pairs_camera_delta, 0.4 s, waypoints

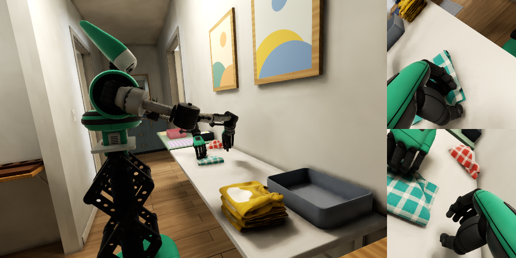R 201 117 1139, 10 98 15, -4 -15 99, 31, tips 15 24 124, 21 70 126, 4 69 125, -12 69 122, -28 71 109. L 30 185 1260, 10 98 16, -16 -14 98, 31, tips 15 -24 124, 21 -69 125, 4 -70 125, -13 -70 121, -28 -71 109. Base. Camera 408, -9 -98 -16

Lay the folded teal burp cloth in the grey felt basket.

R: thumb thumb_x=+0 thumb_y=+0 thumb_z=+0 index index_x=+0 index_y=+0 index_z=+0 ring ring_x=+0 ring_y=+0 ring_z=+0 little little_x=+0 little_y=+0 little_z=+0 | L: position x=-19 y=-79 z=+36 rotation rx=-1.0 ry=-11.6 rz=-2.2 grip=-1 thumb thumb_x=+0 thumb_y=+0 thumb_z=+0 index index_x=+0 index_y=+0 index_z=+0 middle middle_x=+0 middle_y=+1 middle_z=+0 ring ring_x=+0 ring_y=+1 ring_z=+1 little little_x=-1 little_y=+0 little_z=+1 | base forward=+0 left=+0 turn_left=+0.0
